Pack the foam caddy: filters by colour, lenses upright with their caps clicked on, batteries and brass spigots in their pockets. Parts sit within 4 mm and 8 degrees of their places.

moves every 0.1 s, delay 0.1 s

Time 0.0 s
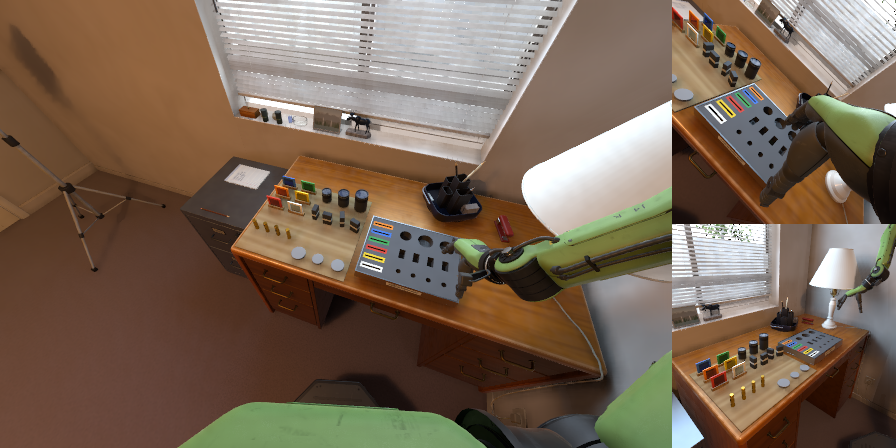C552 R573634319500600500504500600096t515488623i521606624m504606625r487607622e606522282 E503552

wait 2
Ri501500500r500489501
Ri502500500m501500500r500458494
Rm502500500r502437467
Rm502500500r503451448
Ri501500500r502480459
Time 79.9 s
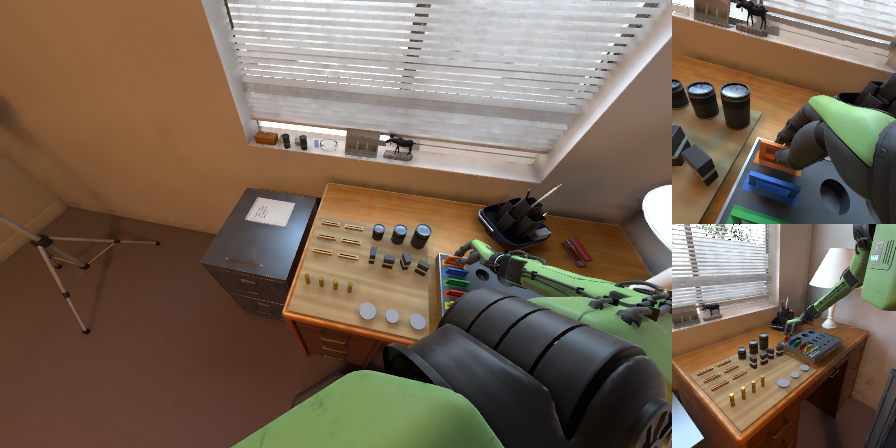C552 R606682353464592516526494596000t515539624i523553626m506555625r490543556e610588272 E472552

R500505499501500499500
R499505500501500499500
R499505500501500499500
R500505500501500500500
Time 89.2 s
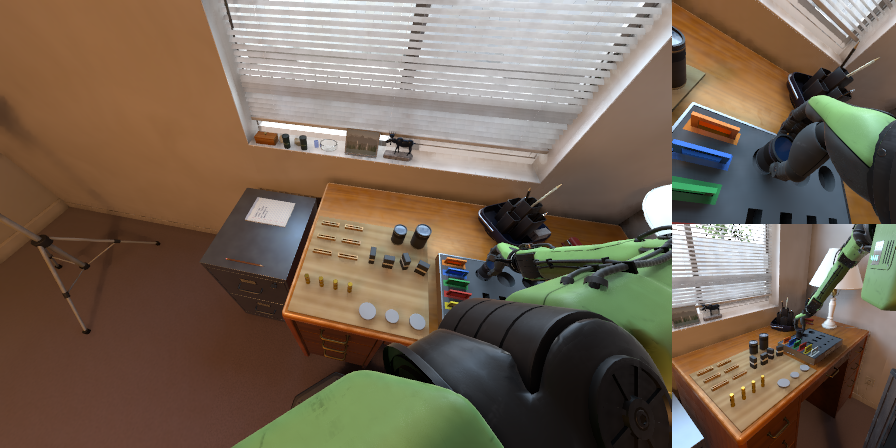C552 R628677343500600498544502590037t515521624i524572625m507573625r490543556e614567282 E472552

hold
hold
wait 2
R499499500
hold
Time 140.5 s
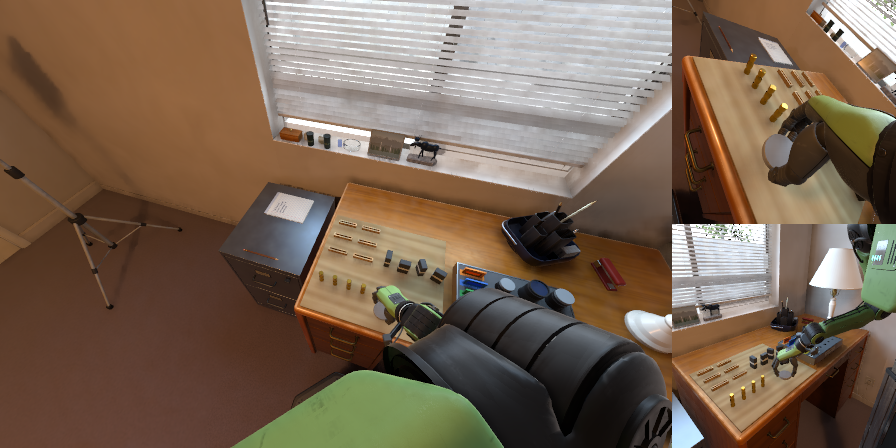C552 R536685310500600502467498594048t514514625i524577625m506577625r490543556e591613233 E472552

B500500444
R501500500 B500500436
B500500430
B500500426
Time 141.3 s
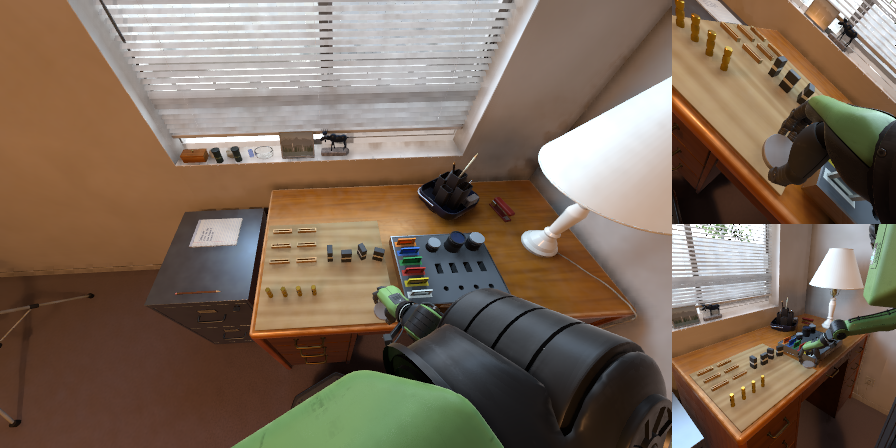C552 R536686311499600502467498594048t514514625i524577625m506577625r490543556e591613234 E472552

B500500444
B500500454
B500500466
B500500479
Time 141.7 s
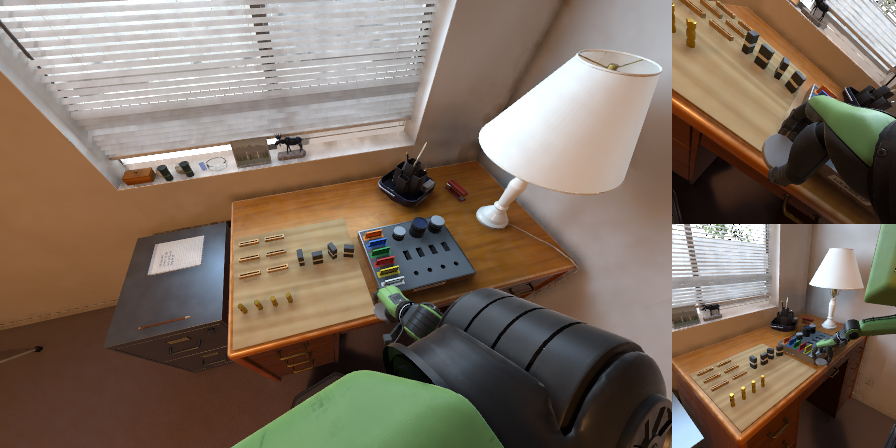C552 R536686311499600502467498594048t515514625i524577625m506577625r490543556e591613234 E472552

R499500500
hold
hold
R499499500
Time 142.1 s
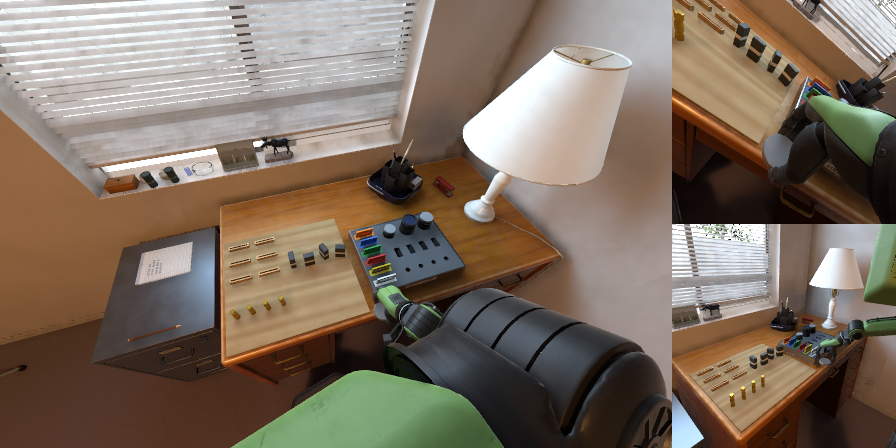C552 R536686311500600502467498594048t515514625i524577625m506577625r490543556e591613234 E472552

hold
hold
R500498501
R503489509500501499500
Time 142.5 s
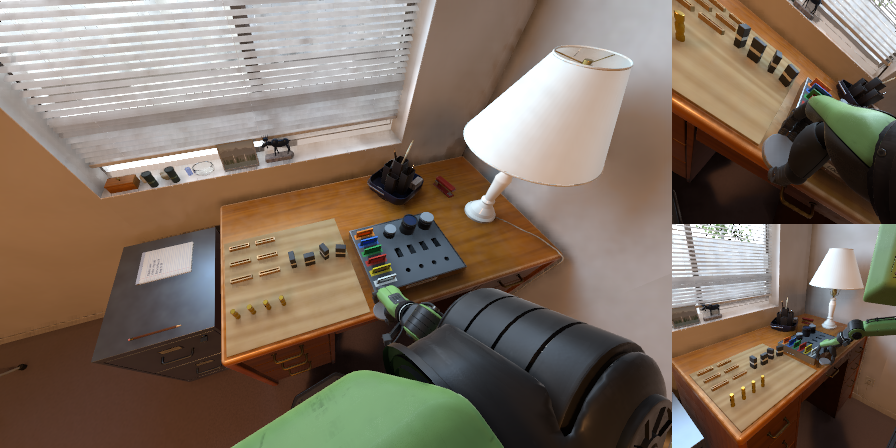C552 R536685311500600502467498594048t515514625i524577625m506577625r490543556e591613235 E472552

R507480518501503498500
R512478531501508497500
R516481541501512496500
R517484545502515496500
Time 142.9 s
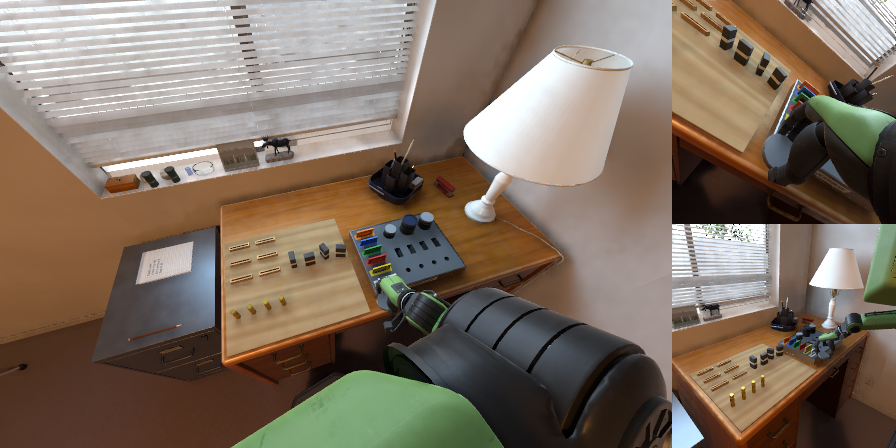C552 R540678320503600503475498597048t515514625i524577625m506577625r490543556e596610247 E472552

R517486546502517496500
R517488545502518496500
R518489544503517497500
R518491543503517498500
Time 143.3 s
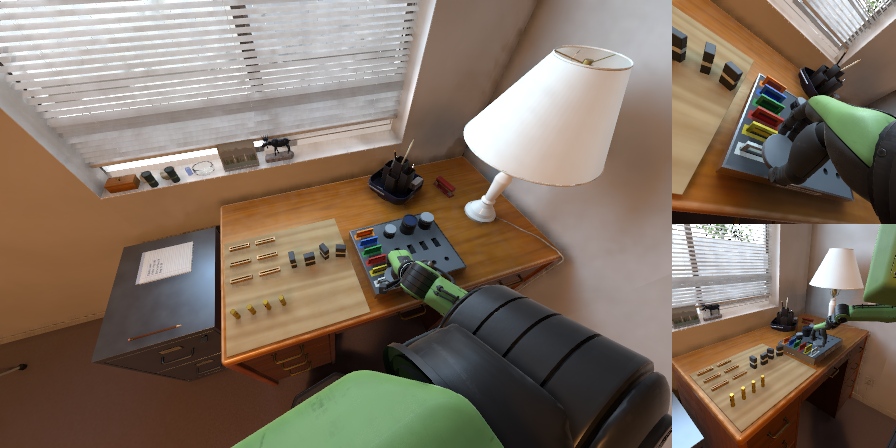C552 R548672339509599504500496600048t515514625i524577625m506577625r490543556e594613261 E472552

R518492542502517498500
R518492542502518499500
R518492541502518499500
R518493540501517500500
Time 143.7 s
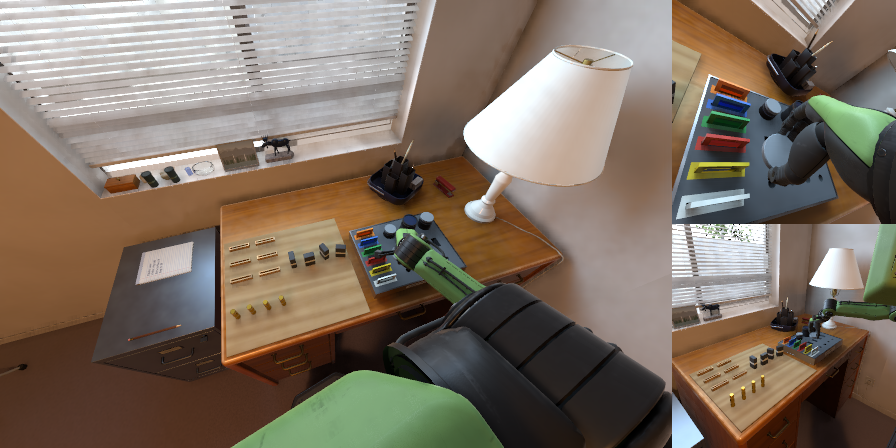C552 R554670355512599504522493597048t515514625i524577625m506577625r490543556e589616270 E472552

R518495540501517500500
R518495539500517501500
R518496539500518502500
R518497539500517503500
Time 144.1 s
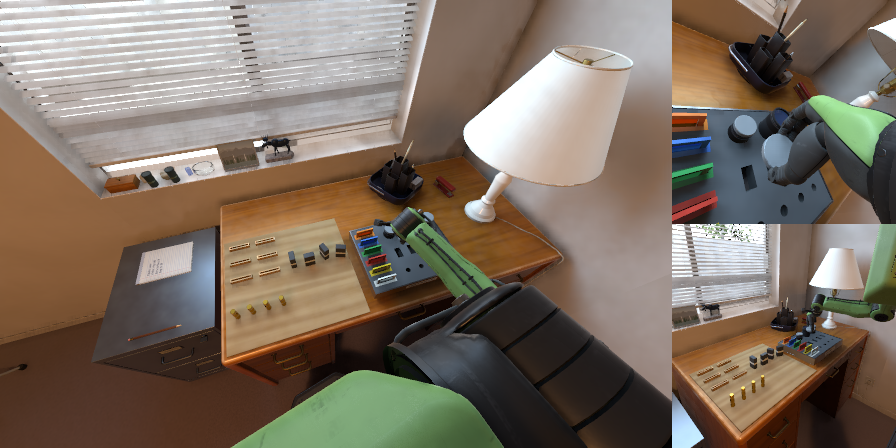C552 R562668375511599501550493586048t515514625i524577625m506577625r490543556e577618288 E472552

R519499537500516504500
R517501532501514505500
R514504526502511505500
R509504516502507503500
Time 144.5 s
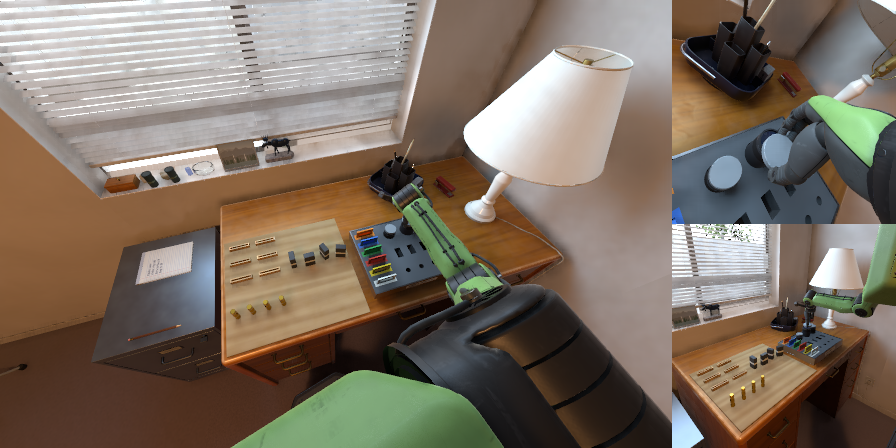C552 R569668390505600499569497573048t515514625i524577625m506577625r490543556e568615301 E472552

R505504506
hold
hold
hold
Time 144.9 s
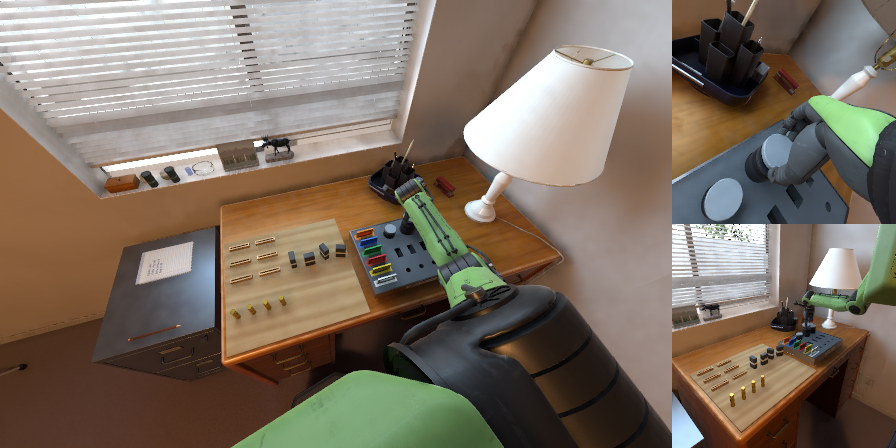C552 R570670393502600500572498570048t515514625i524577625m506577625r490543556e567614302 E472552

R500500500500500500500
hold
R500500500499499500500
R501501500499498499500
R501503500
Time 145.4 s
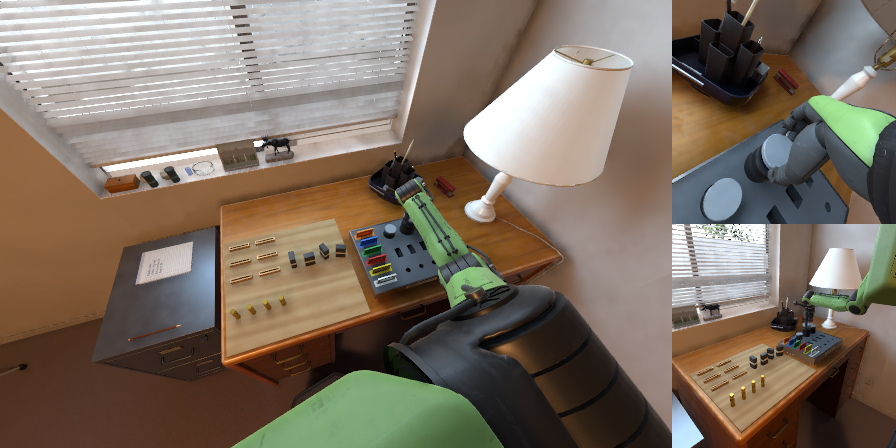C552 R570670393503600500571498570048t515514625i524577625m506577625r490543556e567614302 E472552

R500504500
R500504500500499500500
R500504500500499500500
R500505500
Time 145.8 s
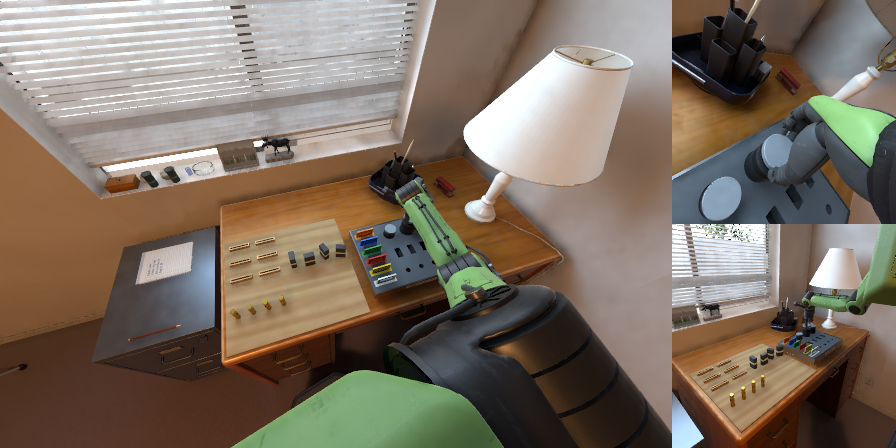C552 R571672393503600499570498572048t515514625i524577625m506577625r490543556e567614302 E472552

R499505500500499500500
R499504500500499500500
R500505500
R500507500500499500500
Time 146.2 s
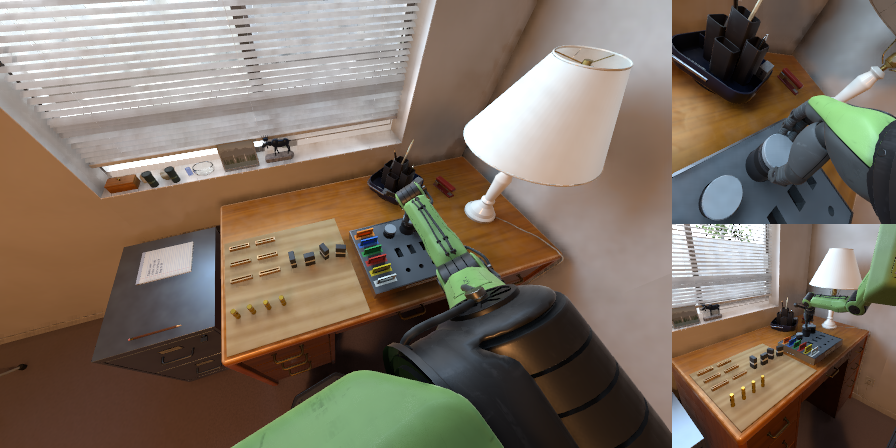C552 R571673393503600499569499572048t514514625i524577625m506577625r490543556e567614303 E472552

R500508499
R501508499
hold
hold
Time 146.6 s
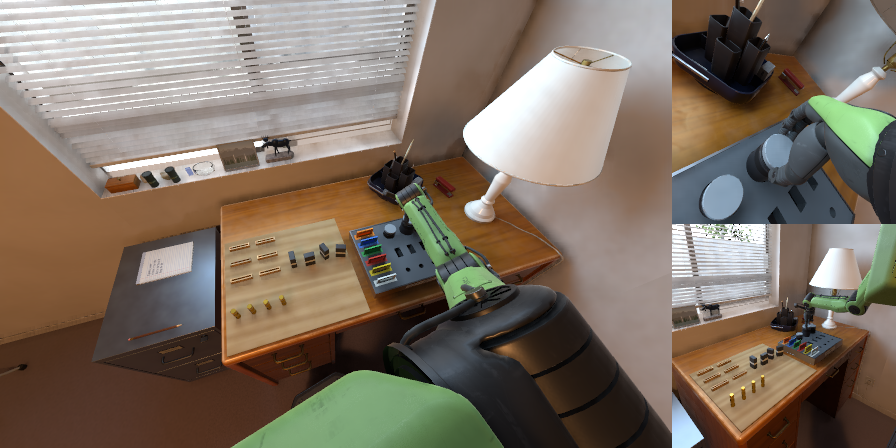C552 R571674394502600500568498573048t514513624i524577625m506577625r490543556e566614304 E472552

Rt502516498i498493499m501493498
R501506499t501505500i499498500m500498500
R500505499t500499500i500501500m500501500
R500503499t500498500i501502500m500502500
R500494499500500499500t500497500i501503500m500503500
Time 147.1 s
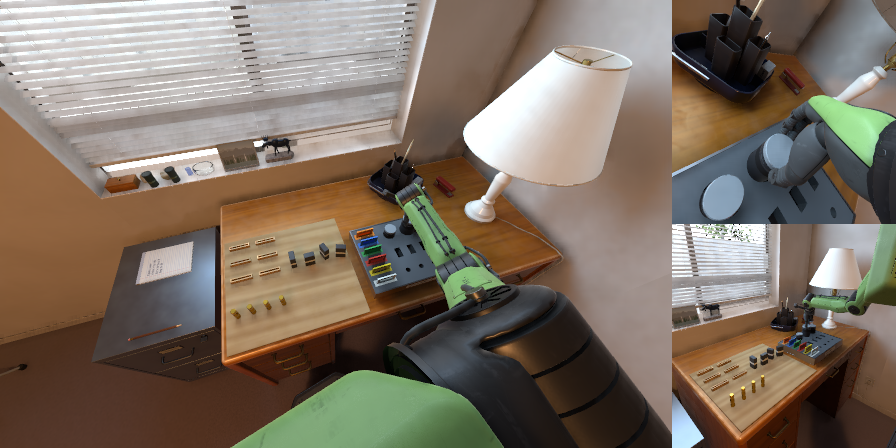C552 R571674393502600499568499573052t513511624i523579625m506579625r490543556e566615302 E472552

R497484498500500498500t502504500i500499500m501499500r500497510
R484478494500496498500t502512499i500494500m500494499r500497508
R469479489500491499500t502519497i499491499m500491498r500499503
R457488485500487500500t500502500i500498500m500498500r500500503
